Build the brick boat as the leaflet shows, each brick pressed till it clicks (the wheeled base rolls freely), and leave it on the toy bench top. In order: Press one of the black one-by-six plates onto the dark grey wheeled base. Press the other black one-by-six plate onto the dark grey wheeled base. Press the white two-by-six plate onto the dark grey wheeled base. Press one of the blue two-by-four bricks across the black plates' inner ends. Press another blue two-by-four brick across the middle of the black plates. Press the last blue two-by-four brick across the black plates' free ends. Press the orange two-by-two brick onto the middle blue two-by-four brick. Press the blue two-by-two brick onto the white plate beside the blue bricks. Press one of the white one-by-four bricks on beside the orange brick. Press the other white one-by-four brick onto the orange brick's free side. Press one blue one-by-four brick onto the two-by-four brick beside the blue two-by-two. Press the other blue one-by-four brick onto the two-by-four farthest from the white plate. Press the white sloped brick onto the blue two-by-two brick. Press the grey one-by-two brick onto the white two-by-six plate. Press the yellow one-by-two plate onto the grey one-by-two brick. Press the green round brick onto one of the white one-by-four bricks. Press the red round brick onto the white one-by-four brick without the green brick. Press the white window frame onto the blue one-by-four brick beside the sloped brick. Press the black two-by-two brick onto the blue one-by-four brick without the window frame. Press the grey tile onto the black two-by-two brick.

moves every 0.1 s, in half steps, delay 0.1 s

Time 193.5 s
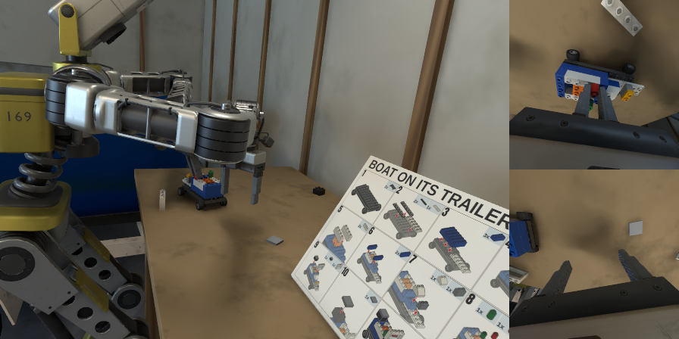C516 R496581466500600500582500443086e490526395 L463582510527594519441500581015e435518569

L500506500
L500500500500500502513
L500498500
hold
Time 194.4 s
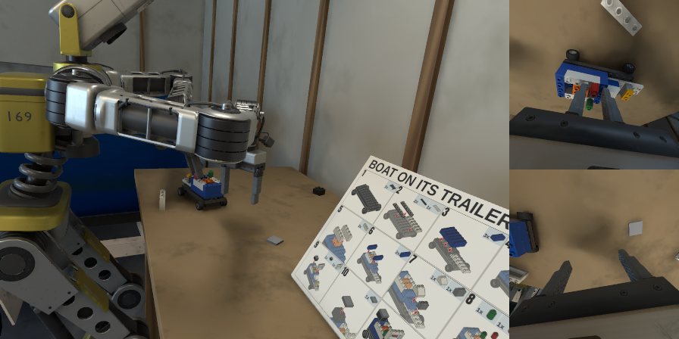C516 R497581466499600500582500443086e490526395 L463581510526595519441500581027e435517569

L444480467489528521500
L409514449482546533500
L407534449482548535500
L423544458488538531540
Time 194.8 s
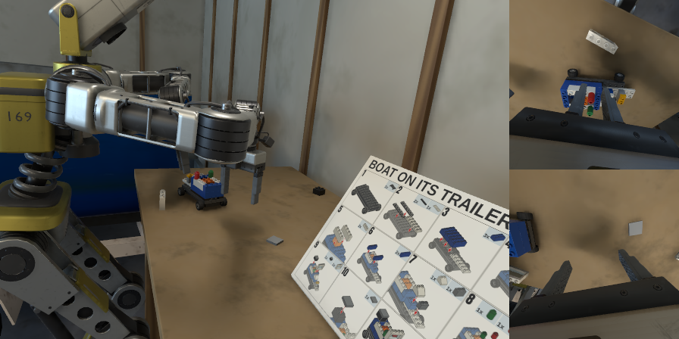C516 R497581467499600500582500443086e490526395 L449579502512599505463500593027e434520570

L450540473493524518540
L475532487497512510540
L492520496498504504519
L498512500
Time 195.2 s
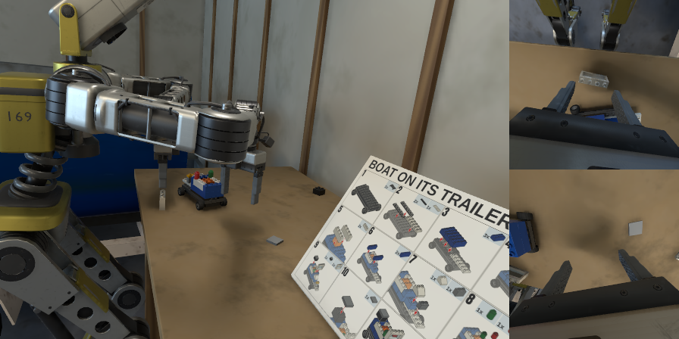C516 R497581466499600500582500443086e490526395 L440586497500600500478500598076e435525569

L500506500
Le502492498
hold
hold
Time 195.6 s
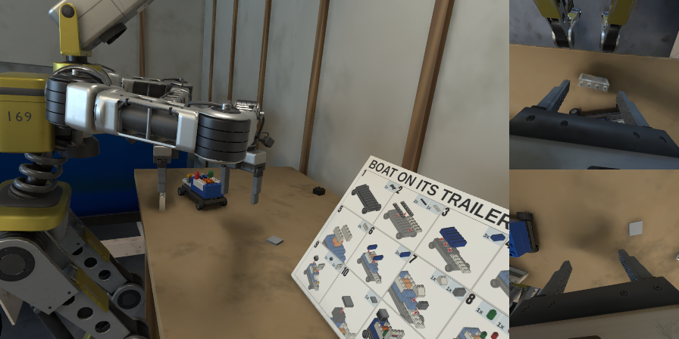C516 R497581466499600500582500443086e490526395 L440588497500600500478500598086e435525569

hold
L502514500
L504528500502498500500
L502534500
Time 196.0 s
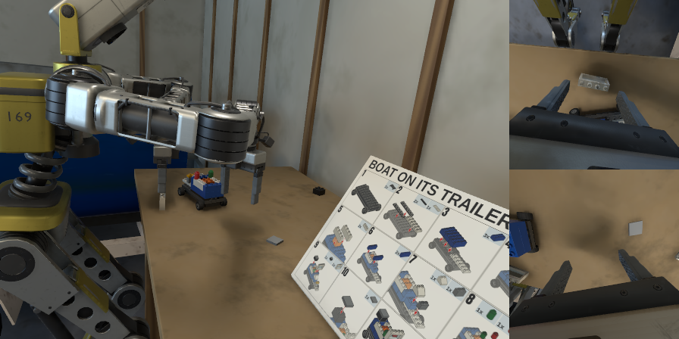C516 R497581466499600500582500443086e490526395 L440590497500600500478500598086e435526568

L500532500500498500500
L500524500
L500514500
hold
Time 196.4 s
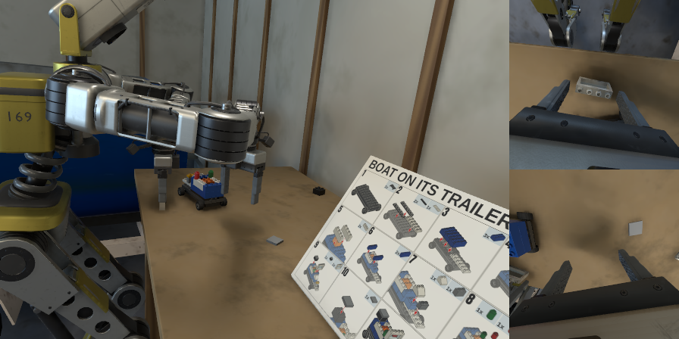C516 R497581467499600500582500443086e490526395 L440596497500600500477500597086e435530568

L500502500
L500500500500500500460
L500500500500500500460
L500500500500500500460
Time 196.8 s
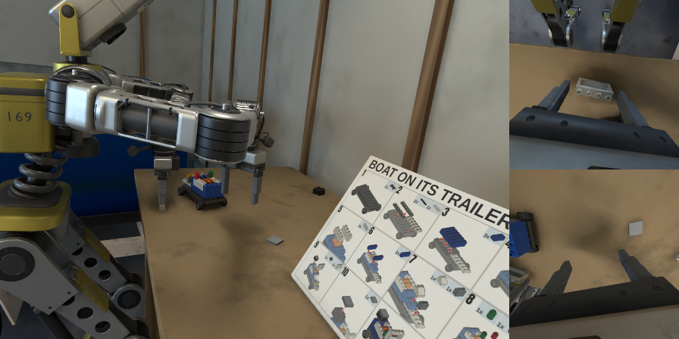C516 R497581466499600500582500443086e490526395 L440596497500600500477500597071e435530568

L500500500500500500490
L500500500500500500490
L500500500500500500490
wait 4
L502474500500494500500
L508446504500484500500
L519424511500460500500
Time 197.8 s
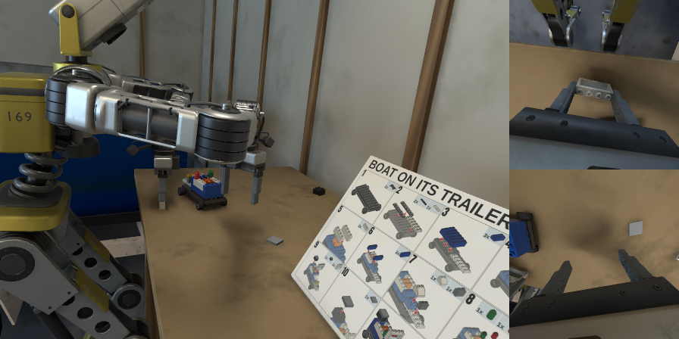C516 R497581466499600500582500443086e490526395 L440592497500600500473500596063e435527568

L531414516500436500500
L537420520500422500500
L537434524500418500500
L538446528500416500500
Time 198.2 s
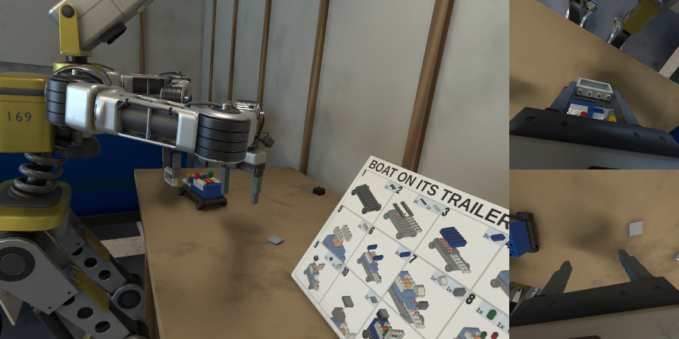C516 R497581466499600500582500443086e490526395 L446577500500600500436500577063e433519571

L538454530500414500500e485470511
L538462530500414500500e485470511
L538468532500414500500e485476511
L536478534500416500500e485482511
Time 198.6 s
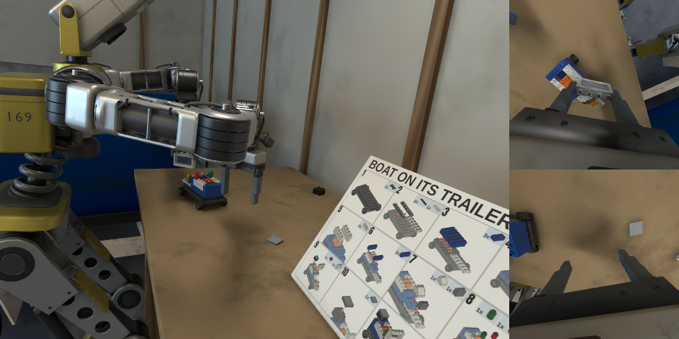C516 R497581466499600500582500443086e490526395 L455566506500600500403500522063e430513574

L534488534500418500500
L530502532500424500500
L526516529500434500500
L517526519500456500500
